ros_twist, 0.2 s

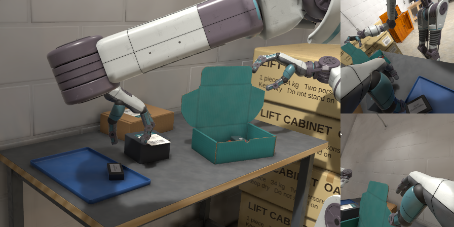R 716 -101 259, 8 80 -60, 55 47 69, 67, tips 22 15 153, 29 101 154, 6 102 154. L 479 467 116, 0 -1 -100, 5 100 -1, 69, tips 21 -14 153, 30 -102 155, 6 -103 154. Base. Camera -784 747 571, 92 -29 -27, -29 -96 6

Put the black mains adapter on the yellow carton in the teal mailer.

right_twist: {linear: {x: 0.000, y: 0.000, z: 0.000}, angular: {x: 0.00, y: 0.00, z: 0.00}}
right_gripper: {position: 0.067}
right_thumb: {thumb_x: 0.000, thumb_y: 0.000, thumb_z: 0.000}
right_index: {index_x: 0.000, index_y: 0.000, index_z: 0.000}
right_middle: {middle_x: 0.000, middle_y: 0.000, middle_z: 0.000}
left_twist: {linear: {x: -0.062, y: 0.150, z: -0.013}, angular: {x: 0.01, y: 0.00, z: -0.08}}
left_gripper: {position: 0.069}
left_thumb: {thumb_x: 0.000, thumb_y: 0.000, thumb_z: 0.000}
left_index: {index_x: 0.000, index_y: 0.000, index_z: 0.000}
left_middle: {middle_x: 0.000, middle_y: 0.000, middle_z: 0.000}
cmd_vel: {linear: {x: 0.000, y: 0.000}, angular: {z: 0.00}}
